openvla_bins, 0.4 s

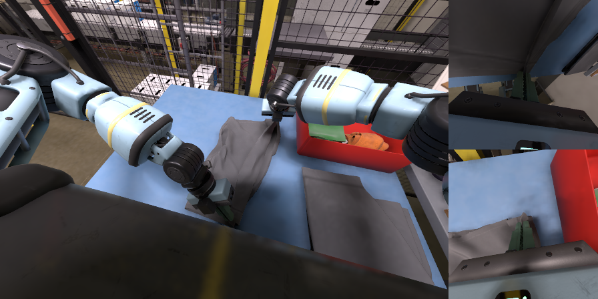R 214 -134 624, 23 14 96, 96 11 -25, 3. L 11 189 428, 48 76 44, 85 -28 -45, 3. Base. Head 14 54. Camera 503, 0 -58 -81

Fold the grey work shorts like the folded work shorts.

135 145 152 118 133 128 2 129 135 136 131 120 133 11 128 128 128 128 128
